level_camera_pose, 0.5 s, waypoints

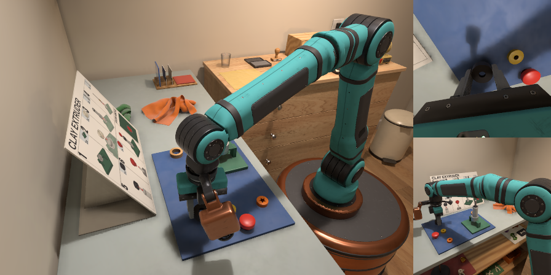R -8 536 436, 0 100 0, 98 0 20, 43. Camera 578, 0 58 82, 100 -1 0
R498634359500600500598500520043

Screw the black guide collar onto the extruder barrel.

R505597388500600500573499568033
